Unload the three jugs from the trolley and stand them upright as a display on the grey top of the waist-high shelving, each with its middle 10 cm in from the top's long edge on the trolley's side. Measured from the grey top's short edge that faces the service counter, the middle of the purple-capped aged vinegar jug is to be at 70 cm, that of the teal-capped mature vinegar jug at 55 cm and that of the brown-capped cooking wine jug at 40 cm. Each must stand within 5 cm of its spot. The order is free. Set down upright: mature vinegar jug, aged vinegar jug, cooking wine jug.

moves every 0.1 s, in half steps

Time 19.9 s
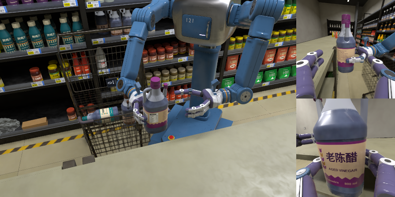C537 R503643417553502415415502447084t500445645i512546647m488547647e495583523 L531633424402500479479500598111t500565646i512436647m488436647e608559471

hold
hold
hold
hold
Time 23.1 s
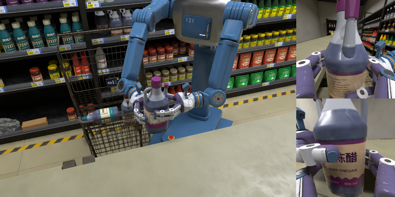C537 R504643417553501415415502447084t500445645i512546647m488547647e496583523 L503633418402500479479500598084t500552646i512451647m488451647e586566477

Lt500494500i500499500m500499500
Lt500492500m500497500
Lt500492500
Lt500501500i500500499m500500499
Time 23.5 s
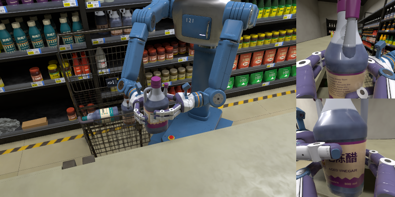C537 R504643417553501415415502447084t500445645i512546647m488547647e496583523 L503633418402500479479500598078t500545646i512450647m488451647e586566477

Lt500489499i500514499m500514499
Lt500473495i500527497m500527497
Lt500460489i500534495m500535495
Lm500533495
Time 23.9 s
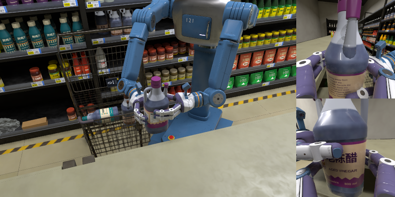C537 R504643417553501415415502447084t500445645i512546647m488547647e496583523 L503633418402500479479500598073t500544645i512454646m488454646e585566477

Lt500458487i500536493m500536493
Lm500537493
hold
R505494509t500531499i500472495m500472495
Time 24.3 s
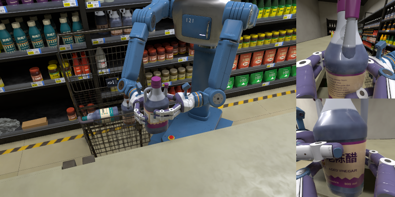C537 R504644417553501415415502447084t500445645i512546647m488547647e496583523 L503633418402500478478499598072t500543645i512454646m488454646e585566477

Rt500511501i500490500m500490500
Rt500499500i500501500m500501500
Rt500497500i500503500m500503500
Rt500496500i500505500m500504500
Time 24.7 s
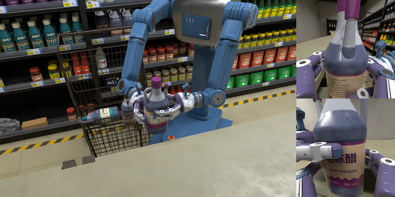C537 R504643417553501415415502447090t500442645i512548647m488549647e496583523 L503634418402500479479499598072t500543645i512453646m488454646e585566477

Rt500487500i500519500m500518500
Rt500487500i500516500m500516500
Rt500493500
Rt500502500m500503499
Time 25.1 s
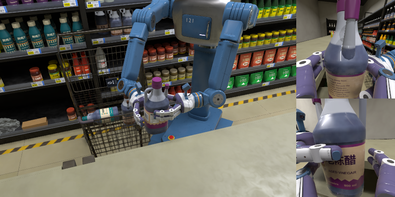C537 R504643417553501415415502447118t500429645i512564647m488565647e496583523 L503634418402500479479499598072t500543645i512453646m488454646e586566477

R505496509498500501500
R504494511 L504490505
R494494524t500501500 L507476497503496497500
R483496539 L508458488504494494500
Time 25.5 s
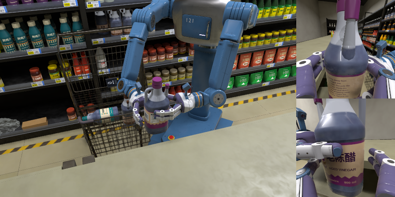C537 R503643418553501415415501447115t500433645i512565647m488565646e495582524 L504633417403501478478499597072t500543645i512453646m488454646e586565477

R468498557504500500500 L506442472502488495500
R456496569510500498500 L502436456500484496500
R444498571520500497500 L499446436499480496500
R436500568528502494500 L500464421497476497500
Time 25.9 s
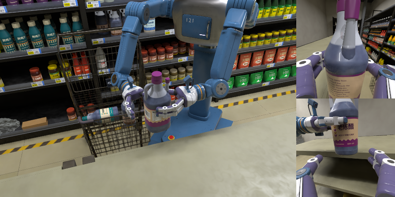C537 R493644430552507415415507448114t500434645i512565647m488565646e487574528 L504622406406505467467499594072t500543645i512453646m488454646e588559479

R435500559533504492500 L503482418497472497500
R441502553536504493500 L507492422497472499500
R446500549538506492500 L509494430500474500500
R451500545536510493500 L512496437500476500500
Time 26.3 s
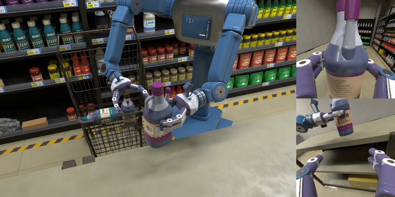C537 R479646441550525417414525455114t500434645i512565647m488565646e478565536 L505621387414505450450500586072t500543645i512453646m488454646e587565477

R451500545534512493500 L515496445498478501500
R449500545534512493500 L520500452499480503500
R448502548535512495500 L524506461500484504500
R448506550535514495500 L522518474499488503500
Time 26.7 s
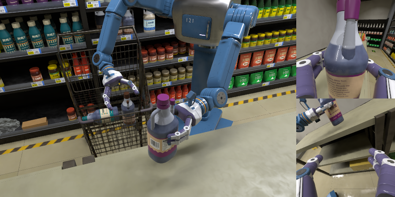C537 R467647450545544422412539472114t500434645i512565647m488565646e472558544 L508622373422504438438499578072t500543645i512453646m488454646e587573474

R447508552535516495500 L518528491501492502500
R447510557535516495500 L512534504
R448514561535518495500 L507530512500498500500
R450520564535518495500 L506524517
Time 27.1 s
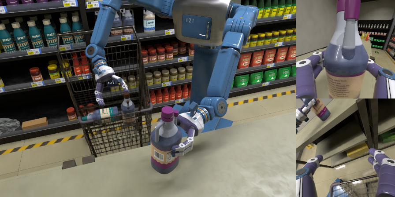C537 R456651460538561430412547493114t500434645i512565647m488565646e467555552 L510630370424503435435499576072t500543645i512453646m488454646e586581473

R455524567533518496500 L507518519
R459526567533520496500 L507518519
R464532568533522498500 L507518519
R468536566533522498500 L508518516
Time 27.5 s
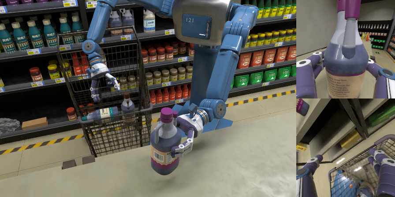C537 R446657475530575442414548518114t500434645i512565647m488565646e463554559 L510631371424501435435500576072t500543645i512454646m488454646e586584473

R471538565531524497500
R475538568530526499500
R476542571530528501500
R479546573530528501500
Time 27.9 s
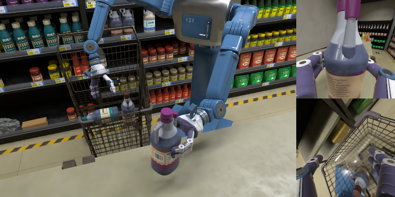C537 R440666488522586454421543543114t500434645i512565647m488565646e459554564 L510631370424501434434500576072t500544645i512454646m488454646e586584473

R479552574529528502500
R482554576527528503500
R486556574525530503500
R485558572523530504500
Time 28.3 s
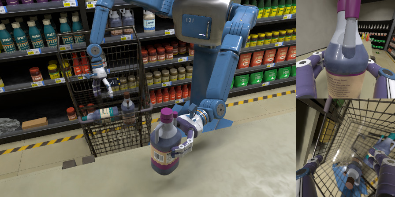C537 R435678503512594467432532566114t500434645i512565647m488565646e456558568 L510631370424501434434500576072t500544645i512454646m488454646e586584473

R489558571524530501500
R490556568524530501500
R489554566522530502500
R489554566522530502500
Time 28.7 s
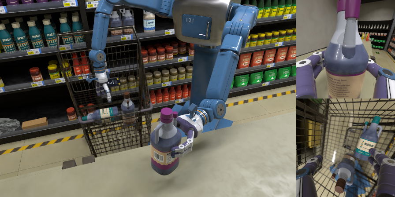C537 R432692517506598480448520583114t500434645i512565647m488565646e453564568 L510631370424501434434500576072t500544645i512454646m488454646e586584473

R489552566522532502500
R491552566523532504500
R491550559521528505500
R492548552517524504500
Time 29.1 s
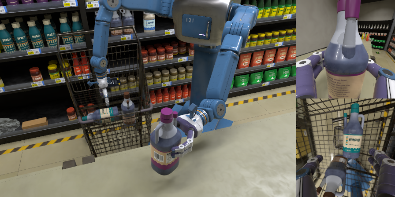C537 R429704530502600495467506594114t500434645i512565647m488565646e451572565 L510631370424501434434500576072t500544645i512454646m488454646e586584473

R497542536510516505500
R500536522508508503500
R502518510
R503504507
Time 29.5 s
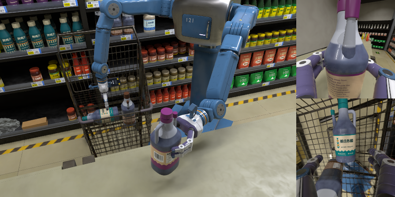C537 R429713534501600500474500597114t500434645i512565647m488565646e452579562 L510631370424501434434500576072t500544645i512454646m488454646e586584473

hold
hold
hold
hold
R502494506
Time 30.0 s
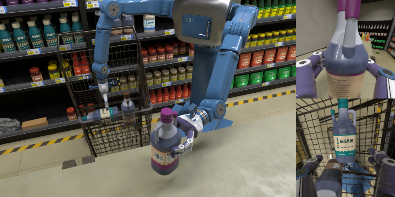C537 R428713534500600500474500597114t500434645i512565647m488565646e452579562 L510631370424501434434500576072t500544645i512454646m488454646e586584473

R501496504
hold
hold
hold
R502512506 L509524518t500478497i500519499m500519499
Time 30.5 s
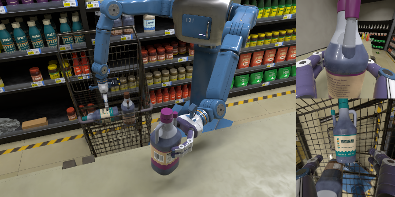C537 R428713533500600500474500597114t500434645i512565647m488565646e452580561 L510631370424501434434500576072t500544645i512454646m488454646e586584473

R502532506 Lt500501500i500500501m500500501
R501552504501502502500 Lt500502500i500498500m500498500
R501562502 Lt500503500i500496500m500496500
R501562502 Lt500510500i500490499m500490499
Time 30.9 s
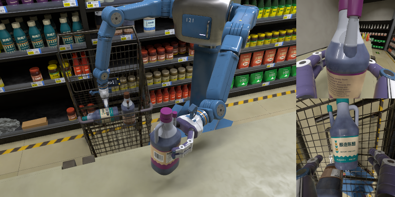C537 R428724533500600500475500597114t500434645i512565647m488565646e454590556 L510632370425501434434499575079t500548645i512452647m488452647e586584473

R501560502 Lt500519500i500483500m500483500
R501554504 Lt500520500i500487500m500487500
R501546504 Lt500510500
R501538504 Lt500502500
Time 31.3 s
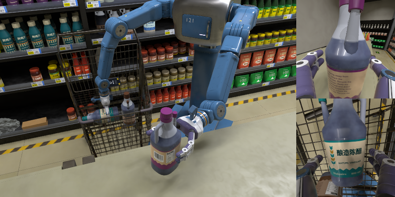C537 R428737533500600501475499597114t500434645i512565647m488565646e458603553 L510633370425502434434499575113t500567645i512437647m488437647e586585473

R501528504 Lt500498500
R501514504
hold
R501496504498502501500
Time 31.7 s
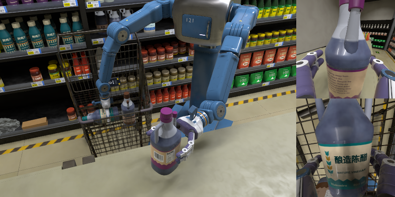C537 R428741533500600500475499597114t500434645i512565647m488565646e459608552 L510633370424502434434499576111t500565645i512436647m488437647e586585473

hold
hold
hold
hold
R500496506 L504508516
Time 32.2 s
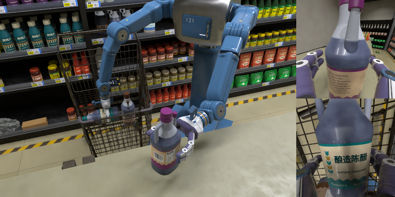C537 R428741533500600500476500597114t500434645i512565647m488565646e459608553 L510633370424502434434499576111t500565645i512436647m488437647e586585473

hold
hold
hold
Rt500512500i500489499m500487500
hold
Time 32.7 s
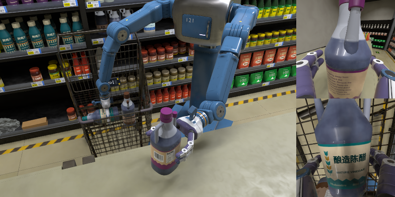C537 R428741533500600500476500597110t500436645i512563647m488562646e459608553 L510633370424502434434499576111t500565645i512436647m488437647e586585473

Rt500511500i500489500m500488500
Rt500506500i500488500m500487500
Rt500504500i500487500m500487500
Rt500505500i500488500m500499500
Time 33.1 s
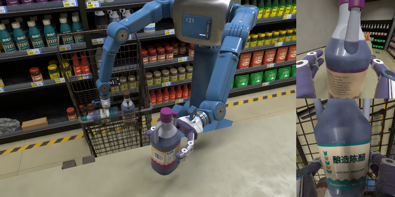C537 R428741533500600500476500597085t500447645i512549646m488548646e459608553 L510633370424502434434499576111t500565645i512436647m488437647e586585473

Rt500502501i500496500m500495500
Rt500520500i500485499m500483499
Rt500536496i500472497m500470497
Rt500541493i500467495m500466495
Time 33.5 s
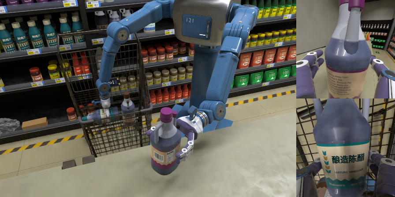C537 R428741533500600500476500597082t500448646i512547646m488547646e459607553 L510633370424502434434499576111t500565645i512436647m488437647e586585473

Rt500542492i500463493m500462493
Rt500545490
hold
Rt500544490
hold
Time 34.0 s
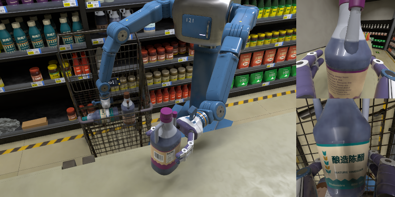C537 R428741533500600500476500597080t500449645i512546647m488546647e459608553 L510633370424502434434499576111t500565645i512436647m488437647e586585473

R501488513 L510508520
R500474523501500502500 L518504523
R497450531500498500500 L526496529
R499426541499496498500 L536492533502500499500
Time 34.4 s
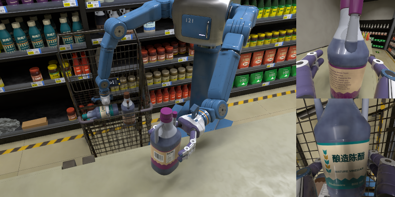C537 R427735538500600501474500597081t500449645i512546647m488547647e456602555 L513632372425502434434499575111t500565645i512436647m488437647e587581472

R499406548498492494500 L545488538
R502388549498486490500 L551484544502500499500
R506386543494478485500 L553474542504500499500
R514396535492474484500 L553468537508498499500
